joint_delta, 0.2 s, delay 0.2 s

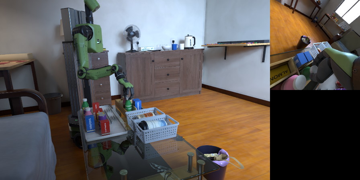R joints 8 18 95 -71 20, 523 -316 547, -4 -10 -99, 94 -33 0, 23, tips 16 27 124, 24 65 125, 6 65 125, -10 43 56. Torso joints 477. Base. Camera 1033 -1430 903, -37 90 -24, 93 37 -4

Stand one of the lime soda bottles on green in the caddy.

R504509513477515510t500494500i500505500m500505500r500500500 B500500500
